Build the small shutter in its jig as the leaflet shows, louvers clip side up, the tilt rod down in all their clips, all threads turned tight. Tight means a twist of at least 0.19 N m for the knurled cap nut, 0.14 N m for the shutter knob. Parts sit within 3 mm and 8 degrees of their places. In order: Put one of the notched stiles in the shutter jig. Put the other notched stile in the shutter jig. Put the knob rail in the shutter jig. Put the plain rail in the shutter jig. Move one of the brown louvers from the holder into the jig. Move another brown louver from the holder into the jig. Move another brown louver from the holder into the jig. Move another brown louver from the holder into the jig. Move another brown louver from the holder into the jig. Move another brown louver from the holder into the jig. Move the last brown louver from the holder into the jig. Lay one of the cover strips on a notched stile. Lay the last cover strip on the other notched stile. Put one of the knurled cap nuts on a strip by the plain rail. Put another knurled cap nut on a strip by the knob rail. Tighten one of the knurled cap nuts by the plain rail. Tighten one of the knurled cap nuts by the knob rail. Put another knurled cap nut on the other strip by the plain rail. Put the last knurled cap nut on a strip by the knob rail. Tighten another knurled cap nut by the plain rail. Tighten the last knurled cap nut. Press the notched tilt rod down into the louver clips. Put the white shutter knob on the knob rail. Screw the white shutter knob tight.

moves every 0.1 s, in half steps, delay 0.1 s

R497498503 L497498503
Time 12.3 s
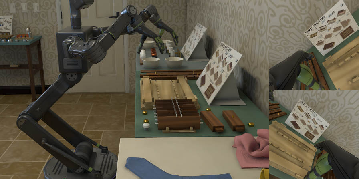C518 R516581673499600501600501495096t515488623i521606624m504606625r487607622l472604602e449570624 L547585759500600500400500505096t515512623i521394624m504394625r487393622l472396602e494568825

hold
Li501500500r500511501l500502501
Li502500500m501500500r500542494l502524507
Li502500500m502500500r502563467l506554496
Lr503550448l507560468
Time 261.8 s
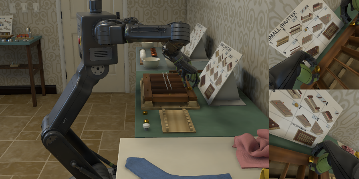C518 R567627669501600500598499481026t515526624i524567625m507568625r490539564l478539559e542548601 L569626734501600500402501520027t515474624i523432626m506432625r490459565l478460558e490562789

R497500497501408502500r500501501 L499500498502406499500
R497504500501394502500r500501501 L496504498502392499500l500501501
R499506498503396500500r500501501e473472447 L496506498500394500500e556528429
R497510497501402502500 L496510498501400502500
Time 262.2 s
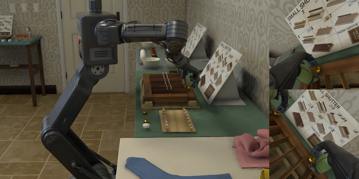C518 R567627669500600500591500542026t515526624i524567625m507568625r490540565l478539560e537545589 L569626734502600500409502459027t515474624i523432626m506432625r490459566l479461559e496567782

R500504500503430500500 L494508499501428502500
R504496502504470499500 L496504501501468502500
L497500503501492502500
hold
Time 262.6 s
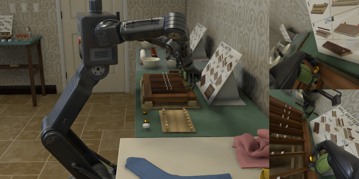C518 R567629669500600502558498581026t515526624i524567625m507568625r490540566l478539560e535538587 L569628733502600501441502419027t515474624i523432626m506432625r490459566l479461560e504571771

hold
L497498500
R498500501
R497502500
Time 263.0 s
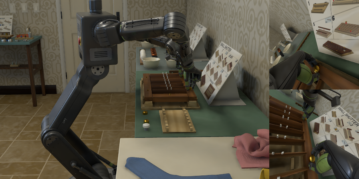C518 R567629669500600503559498581026t515526624i524567625m507568625r490540566l478539560e535538587 L569628733501600501442502419027t515474624i523432626m506432625r490459566l479461560e504571771

hold
hold
Rt500501500i500499500m500499500 Li500502500m500501500
Rt500505500i500496500m500495500 Lt500496500i500506500m500505500
R498498501
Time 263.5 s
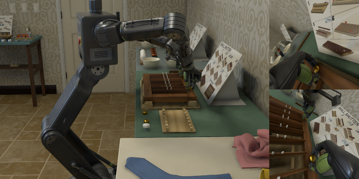C518 R567629669500600503559498581025t515527624i524567625m507567625r490540566l478539560e535538587 L569628733501600501442502419026t515474624i523433626m506433625r490459566l479461560e504571771

Rt500504500i500495500m500495500 Lt500496500i500506500m500505500
Rt500499500i499500500m500495500 Lt500501500i500501499m500505500
Rt500504499i499498499m500499499 Li500501499m500505500
Rt501511497i499496499m499497498r500500498l500500498 Lt500499500i500503499m499500500
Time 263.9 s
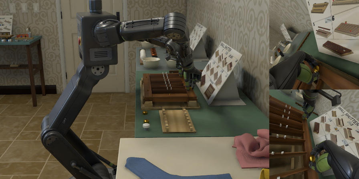C518 R567629669500600503559498581020t515529625i524564626m507563626r490540566l478539560e535538587 L569628733501600501442502419020t515472625i524437626m506439625r490459566l479461560e504571771

Rt502517495i499493498m499495497r500500497l501500497 Lt501492498i499506499m500501499r500500499l500500499
Rt501513496i499494498m500495498 Lt501488497i499507498m500503498r500500497l501500497
R496498501498524501500t501512497r500500497l501501497 L498498501500524500500t501491498i499506499e491492518
R497498503497562500500r500500497e505548496 L501498502500564500500t501491498i499507498r500500497l501499497
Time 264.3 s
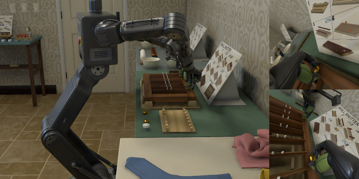C518 R567629669500600502561498579017t515531624i524564625m506562625r490540563l479539557e535540586 L569628733501600501440502420018t515471624i524437626m506440625r490459564l479461558e503570773

R497496503499588498500t502512497l500501498 L501498502499590498500t501489497i499508498m500504498r500500497l501499497
R500496503500604497500t503514496i499493498m499494498r500500497l500500498 L501498502499602498500t501488497r500500497e452478564
R500496503500608497500t503516495i499492498l500500498e532530569 L500498500500606500500t502487497r500500497l500500498
R501496502500598497500t503517495m500494498r500501497l500501498 L500498500500596500500t502485496i498508497m500505498r500500497l500500498
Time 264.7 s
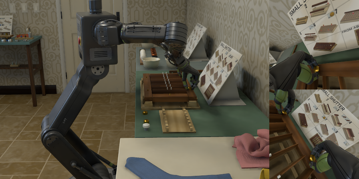C518 R567629669500600501597499523017t514531624i524564625m506562625r491540559l479540554e539550594 L569628734501600501403502477017t515471624i524438626m506440624r490459561l479460554e493565786

R503496500499584498500l500501498 L500498500497584500500t502484496i498510497l500500498e478464528
R503496500499576498500t504517495 L500498497497576500500t502483495m499506498r500499497l500499498
R503496500499568498500r499501499l500501499 L500498497500568500500
R503494500499564498500 L500498497500562500500t502484495
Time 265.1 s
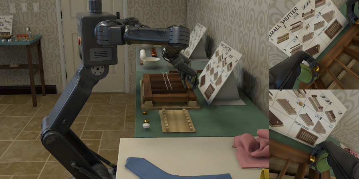C518 R567630669501600500593499462016t513530624i524563625m506561625r491541557l478541552e543555608 L569628733501600500408501538017t515470624i524437626m506440625r490459558l479460552e490559790

R504496499499562498500 L502498499500560500500i498511496r499499499l500499499
R503496497500562500500t506518494r500502499e506504549 L502498499500560500500
R502496499500564500500e507486553 L500498497500564500500e506552482
R503496497499566498500e505472557 L499498496499568498500e515568470
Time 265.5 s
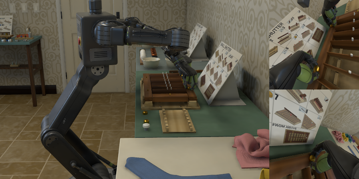C518 R567630669500600499566499425016t513530624i524563625m506561625r490543556l478542551e545556618 L570628733501600500434501575016t515470624i524437626m506441624r490458556l478458551e492564788

R503496497499572498500e503464562 L497498497500574500500e525564454
R505494496500590497500e501478558 L497498497500588500500
R505494496500594497500 L498498494500592500500
R503494495500558500500 L498498494502556499500t500487496i498511497m501503498r500499499
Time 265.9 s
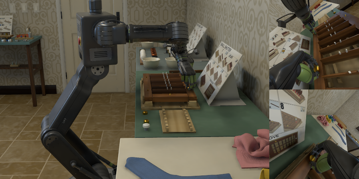C518 R566630669500600498512498401016t513530624i524563625m506561625r490543556l478542551e545553630 L570628733500600498488502599016t515470624i524437626m505441624r490458556l478458551e501573775

R503494495500520500500 L496498495502520499500t500485496i498512497m501504498
Lt501484495
Lt501489497i499508497m500502499
Rt505513496i499495498m500496498 L497498500501498502500t502492498i499505498
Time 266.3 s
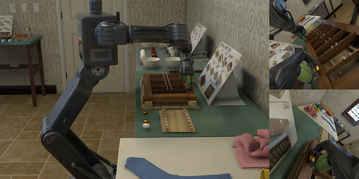C518 R566630669499600498495498400016t513530624i524563625m506561625r490543556l478542551e544553630 L570628733501600498505502600016t513470624i524438626m507441624r490457556l478458551e502572773

R503494495502494499500t501504499i500499499m500499499 L497496500501492502500t501498500i499501500m500501500
R503492495502482499500t500499500i500501500m500501500 L497494500500480500500t500501500i500499500m500499500
R503486495499452498500t500497500i500503500m500503500 L497490500502452499500t500503500i500497500m500497500
R502484496499426498500t500498499i500504500m500504500 L498488501502428499500t501504500i500496500m500496500
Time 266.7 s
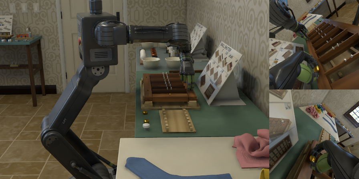C518 R567629669499600499506499400021t512527624i524563625m506563625r490543556l478542551e545551628 L570628733500600499493501600020t513472624i524436626m506439625r490457556l478458551e499573778

R499486498500420500500i500502500 L497488503500420500500m500497500e451488554
R497492500500422500500 L497492500499422498500t501500500i500497500m500496500r500501502l500501501
R499496498500424500500t501500500i500500501m500502500r500498504l501498502 L499492498499424498500r500503503l500502505
R497500497498428501500t502500501i500501501r500499503l501498503 L497496497498426501500t501499500r500502506l500501504
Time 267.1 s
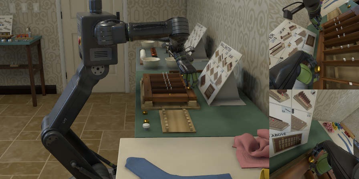C518 R567627669501600499562498421025t513526623i524566625m506566625r490543556l478542551e545544620 L570626733502600499439501579027t514475624i524432626m506435625r490458557l478459551e489569788

R499498498500430500500r500498507l500498505 L496496498500428500500i500500499m500499500r500501504l501502504e489496512
R499498498501428502500r500499504l500499504 L496498498500428500500l501501504
R497498497501424502500r500500504 L497498500500422500500r500500502l501500504
R496498498500422500500r500500502l501500502 L497496500500420500500r500500502
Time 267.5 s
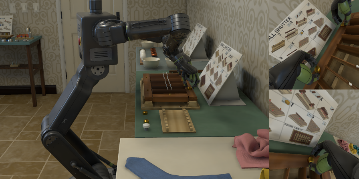C518 R567627669501600499591499459026t514526624i524567626m506568625r490541562l478539556e544541612 L569626733501600500409501542027t515474624i524432625m506433625r490460562l479461556e487569790

R497500500500418500500r500500502e482498427 L497498500500414500500r500500502l500500502
R497502500501404502500l500500502 L497502500500402500500r500500502
R497504497501394502500r500500502 L499504498502392499500r500500502
R497506497503398500500r500499501 L497506497503396500500r500500502
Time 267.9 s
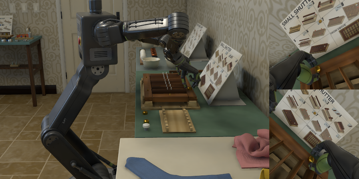C518 R567627669500600500594500534026t514526624i524567626m506568625r490541565l479539559e538538593 L569626734502600499406502467027t515474624i524432625m506433625r490460565l478461560e494576781

R499508498503406500500r500499501 L495508497501404502500e551524423
R500506500503432500500 L494508499501430502500e538512442
R504498502502470499500 L494504502501468502500
L495500504
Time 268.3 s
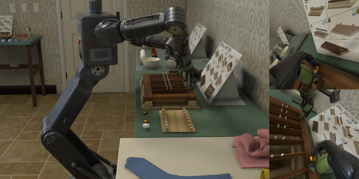C518 R567629669500600502559498581026t514526624i524567626m506568625r490540566l478539559e536531592 L569628733502600501441502420027t515474624i524432625m506433625r490460566l478461560e501579770

L496500501501498502500
R497498500 L497498500
Rt501502500i500498500 Lt500499500
Rt501505500i500494500m500496501 Lt500495500i500503500m500504500
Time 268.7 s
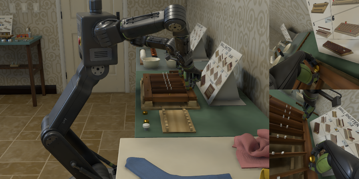C518 R567629669500600502558498581026t515526624i524567626m506568625r490540566l478539559e536531592 L569628733502600501442502419027t515474624i524432625m506433625r490460566l478461560e502579769

Rt500505500i500494500
Rt500502500i500493500m500495500 Lt500495500i500503500m500504500
Rt500499499i499499499m500494499 Lt500501500i500503501m500504501
Rm500494500 Li500503501m500504501
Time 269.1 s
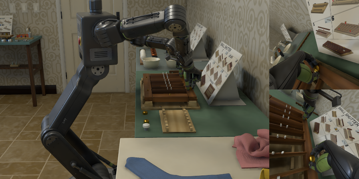C518 R567629669500600502558498581020t515529625i525563626m506564626r490540566l478539559e536531592 L569628733501600501442502419021t515471625i524435625m506437625r490460566l478461560e502579769

Rt500504500i499495499m500499500 Lt500498500i499500500m499500500
Rt501511498i499491498m500498498r500500499l501500499 Lt501490498i499502499m500501498r500500499l501500499
Rt501515497i499490498m500496497r500500497l501500497 Lt502483495i499504498m500504497r500500497l501500497
Rt501514496 Lt502481494i499507498m500507497
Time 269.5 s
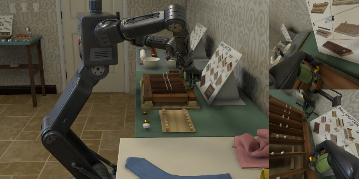C518 R567629669500600502559498581018t515529625i524562626m506562625r490540565l479539559e536531592 L569628733501600501442502419019t515470625i524436625m506438625r490460565l479461559e502579769

Ri498490497r500500497l501500497 Lr500500497l501500497
R496500501500524500500m499495498r500500497l501501498 L501498502500524500500i499509497m499507497r500500497l501500497
R496500501500560500500i498489497r500500497l500501498e503554482 L503498503500560500500
R497500500500584500500t502514496m499494498r500500497l500500498 L501498502499586498500m500506498r500500497l500500498
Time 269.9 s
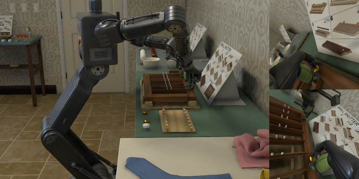C518 R567629669500600502569499572017t514530624i524562626m506562625r490540561l479540555e536537590 L569628733501600501431502427016t515469624i524436625m506440624r490460561l479461555e499578774

R500500500500600500500t504516496i498489497m500493497r500500497l500500498 L501498502497600500500i499508498l500500498
R500500500500608500500t504517495i498488496m500492497l500501498e530532566 L503498500498608501500r500499497l500499498e452470564
R500500500499600498500r500501498 L503498500499600498500
R500500500499588498500m500493497l500501499 L502498499499588498500e478462533
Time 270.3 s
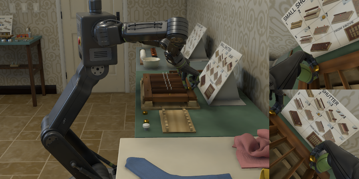C518 R567629669501600502600499506016t513530624i525561626m506561625r491540558l479540552e541545600 L569628734501600501400501494016t514469624i524436625m506440624r490460558l479460553e489573787

R500498497499582498500 L502498496499582498500r500499499l500499499
R500498497498574501500t505518495i497490497r499501499l500501499 L502498496499574498500
R500498497498570501500 L502498496499568498500
R500498497499568498500 L502498496499566498500r499499499l500499499
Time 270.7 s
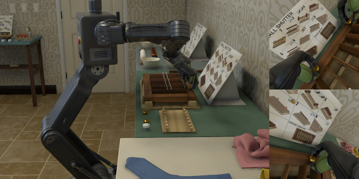C518 R567629669500600500586500450016t513529624i524560626m506561625r490541557l478542551e544549613 L570628734501600500414501550016t515469624i524436625m506440624r491459557l479459552e488567790

R500498497499570498500t505519494r500501499 L501498494500570500500
R500498497500572500500e503512552 L501498494500572500500
R502498496500574500500e501496553 L501498494498574501500m500504498r500499499e532536457
R502498496500584500500e501488556 L498498494498584501500
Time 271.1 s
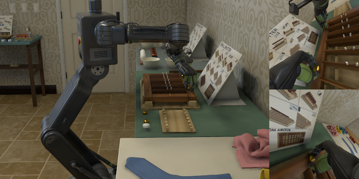C518 R567629669500600499554499416016t514529624i524561626m506560625r490542556l478542551e545552621 L570628734502600499445501583016t515469624i524436625m506441624r490458556l478458551e491570787

R502498496502594499500 L497498493501596502500
R502498496500570497500 L497498493500572500500
R502498496500532500500 L497498493498532501500
hold
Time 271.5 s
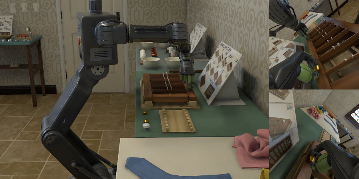C518 R567630669499600498496498400016t512529624i524560626m506560625r490542556l478542551e545553630 L571628733501600498504502600016t516468624i525435625m506440624r490457556l478458551e502573773

Rt507519494r500501500
Rt507517495i499492497m500495498 L495498494t500486496m500504499
R502496496499496498500t503508498i499496499m500498499 L495496494501496502500t500493498i499504499m500502499
R502496496499488498500t499500500i500501500m500501500r500499500 L495496494501490502500t500501500i500499500m500499500
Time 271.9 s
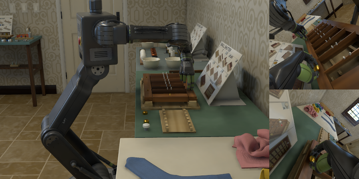C518 R566630669499600498495498400016t514529624i524560626m506561625r490543556l478542551e544553630 L570628733501600498504502600016t515469624i525436625m506440625r490457556l478458551e502573773

R502492496502464499500t499498500i499502500m500503500 L496492495501466502500t501502500i500497500m500497500
R502486496502434499500t500496500i500504500m500504500 L496488498501434502500t501503500i500495500m500496500
R499486498500420500500t501497500i500508500m500505500r500499502l500499501 L496486501500420500500i500497500
R497492500500422500500t502498499i500506499r500499504l500499503 L494490499500420500500i500499500
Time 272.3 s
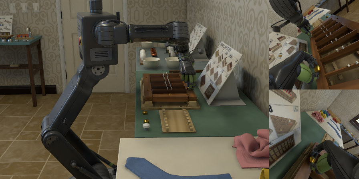C518 R567628669500600498522498403023t512525625i524563626m506563625r490542556l478542551e545550627 L571627733500600499477501597023t515473624i524433625m506437624r490457556l478458551e497573780

R499496498500424500500t502501499i500503499l501497504 L496494501500422500500m500497500r500501502l500501502
R499496498500426500500t501502500r500499506l501498505 L497496500500426500500t500501500r500501503l500501503
R499498498501428502500l500500503 L499498498500428500500t499501500i499501500m500497501r500502507l501503504
R499498498501428502500i500499500r500500504l500500503 L497498497500428500500r500501506l501501505
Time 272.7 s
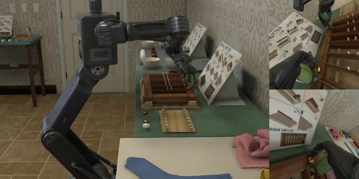C518 R567627669501600499573498432028t514525624i524568625m506567625r490540561l479539555e544544619 L570626733501600499427501568026t516473624i524432625m506434624r490458558l478459553e488571789

R499498498500426500500r500500502 L496498498500426500500
R496498498500422500500r500500502l500500502 L496498501500420500500r500500502l500500503
R496498498500418500500 L497496500500414500500r500500502
R497502500501408502500e476502416 L497500500500404500500r500500502l500500502
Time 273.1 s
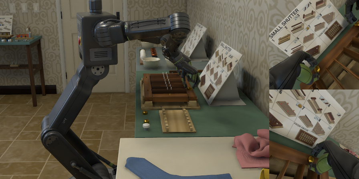C518 R567627669501600500600499491027t515525624i524567625m506567625r490540566l478539559e541539603 L569626734501600500401501510027t515474624i524433625m506433625r490460564l479461558e489573787

R499504498501396502500 L497502500502392499500
R499506496502396499500 L497506497503394500500r500500501
R500508497503402500500 L496508498501402502500
R500506500503420500500e494454512 L494510499501420502500
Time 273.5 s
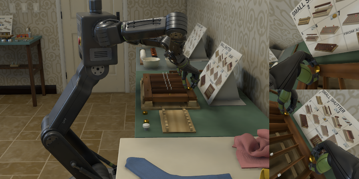C518 R567629669500600501578499562027t515525624i524567625m506567625r490540566l478539559e536536590 L569627733502600500421502438027t515474624i524433625m506433625r490460566l478460559e498580774

R501500502502460499500 L496506501501456502500
R498498501500490500500
L496498501501498502500
R498496501
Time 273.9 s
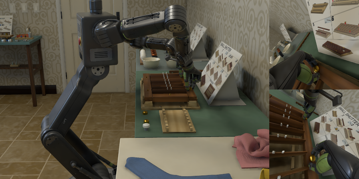C518 R567630669500600502558498581026t515526624i524567625m506567625r490540566l478539559e536531592 L569628733502600501442502419027t515474624i524433625m506433625r490460566l478460560e501582769

L497498500
R500498500t500505500i500496500m500495500 Lt500495500i500505500m500505500
hold
Rt500505500i500495500m500495500 Lt500495500i500505500m500505500
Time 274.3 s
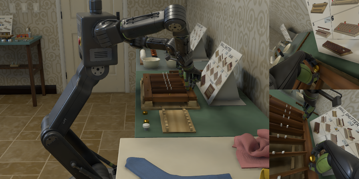C518 R567629669500600502559498581022t515528625i524566625m506565625r490540566l478539559e536531592 L569628733501600501442502419022t515472624i524435626m506435626r490460566l478460560e501582769

Ri500501500m500498500 Lt500501500i500500499m500505500
Rt501506498i499497499m500498499r500500499 Li500499500m500506500
Rt502512496i499494498m500495498r500500497l501500498 Lt500493498i499505499m500502498
Rt501513496i499493498 Lt501487497i499508499m500504497r500500497l500500498
Rt501511497r500500497l501501497 Lt501486497i499508498m500505497l501500497
R497498503500514500500m499494498r500500497 L498498501500514500500t501488497r500500497
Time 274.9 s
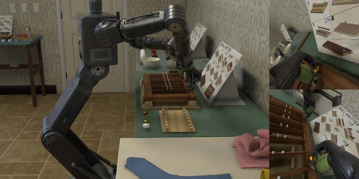C518 R567629669500600502559499581017t515531624i524564625m507563625r490540563l479539557e536531592 L569628733501600501442502419018t515470624i524436626m507439625r490460564l478460558e501582769

R498498501500550500500r500500497l500500498 L500498503500550500500r500500497l501499498
R500498500500580500500m500495498r500500497l500500498e509556492 L500498503499578498500r500500497l501500498e463478563
R501498502500596500500t502513496i499494498m500494497r500500497l500500498 L501498502497596500500t501487496r500500497l500500498
R501498502499606498500t502515495i499492498l500501498 L501498502498606501500t502485496i499508498m499506498r500500497l500500498
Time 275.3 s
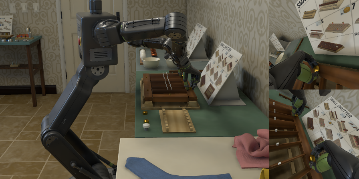C518 R567629669500600502582499557017t515531624i524564625m506562625r491540560l479540555e537539590 L569628733502600501418502442018t515470624i524436626m507439625r490460561l479460556e496580777

R501496502499600498500t502517495m500494498r500501498l500501498e530524576 L501498502499600498500t502484495i499509497m499507497l500500498e460472553
R503496500499590498500t503518495l500501498 L502498499499590498500t502483495i498510497r500499497l500499498e473464540
R503496500499584498500m500494498r499501498 L502498499499584498500i498510497l500499498
R502496499499578498500r499501499l500501499 L502498499497578500500
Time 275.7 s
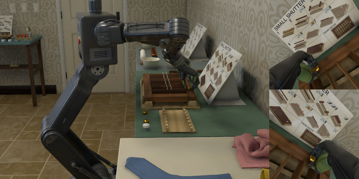C518 R567630669501600501598500479017t513530624i524562625m506561625r491541557l478541552e543546607 L569628734501600500402501521017t515469624i524436626m506440625r490459557l479459553e487572789

R503496497499572498500 L500498497499570498500
R504496499499568498500 L500498497499568498500r499499499l500499499
R503496497500570500500t505518494r500502499 L500498497500570500500
R503496497500572500500 L500498497500572500500
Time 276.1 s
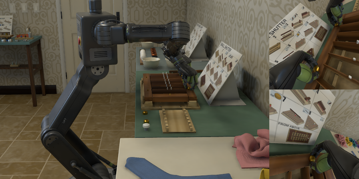C518 R567630669501600499573499431017t513530624i524562625m506561625r490542557l478542551e545552618 L570628734501600499427502568017t515469624i524436626m506440625r490458556l478458551e489571788

R505496496499574498500e503496554 L499498496500574500500
R505496496499584498500e499482560 L499498496502586499500e548526441
R505496496502600499500 L499498496502600499500m500505499r500499500
R505496496502578499500 L498498494500578500500
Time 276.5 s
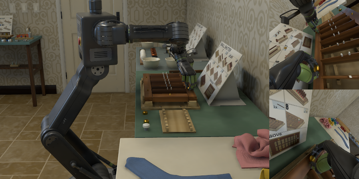C518 R567630669500600498530498404017t513530624i524562625m506561625r490543556l478542551e545551627 L570628733501600499470501595016t515469624i524436626m506440625r490458556l478458551e495574781

R503496495500534500500t506518494 L498498494500534500500t500486496m500504499
Lt501484495m500504498
Li498511497
Rt506516495i498495498 Lt501485495i499510497
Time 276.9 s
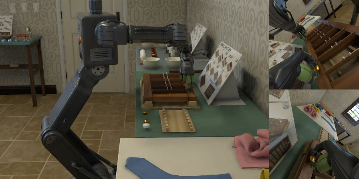C518 R566630669499600498495498400017t514530624i524562625m506562625r490543556l478542551e544554630 L570628733500600498505502600016t515469624i524436626m506440625r490457556l478458551e502574772

R505494493502496499500t502507498i499497499m500497499 L497498497500496500500t501493498i499504499m500502499
R505494493502488499500t499499500i501500500m500501500 L497496497500488500500t500501500i500499500m500499500
R503490495500464500500t499498500i501502500m500503500 L497492500500464500500t500502500i500497500m500497500
R503486497500434500500t500497500i500504500m500504500 L498488501502434499500t501504500i500495500m500496500
